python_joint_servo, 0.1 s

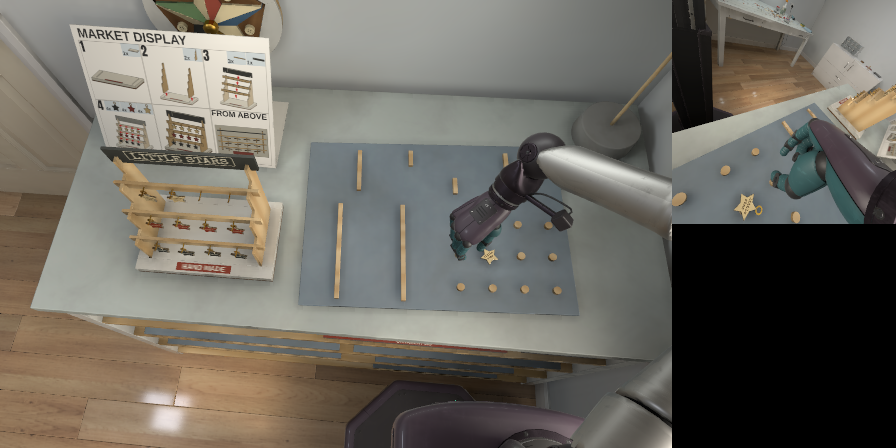R joints 42 83 57 86 -39 68 -99, 449 22 101, -13 -9 -99, -53 85 -1, 14, tips 15 26 124, 15 67 125, 6 44 74, -10 40 66, -22 39 60. Torso joints 896. Base. Camera 122 230 988, 38 7 -92, 9 -100 -4
arm.servo_j([0.737, 1.453, 0.990, 1.507, -0.675, 1.180, -1.736])
arm.gripper.move(0.014)
arm.move_thumb(0.015, 0.026, 0.124)
arm.move_index(0.015, 0.067, 0.125)
arm.move_middle(0.006, 0.044, 0.074)
arm.move_ring(-0.010, 0.040, 0.066)
arm.move_little(-0.022, 0.039, 0.060)
torso.move(0.896)
base.move(0.000, 0.000, 0.000)

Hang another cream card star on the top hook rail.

arm.servo_j([0.665, 1.558, 0.923, 1.230, -0.687, 1.397, -1.840])
arm.move_index(0.016, 0.067, 0.125)
arm.move_little(-0.021, 0.039, 0.059)
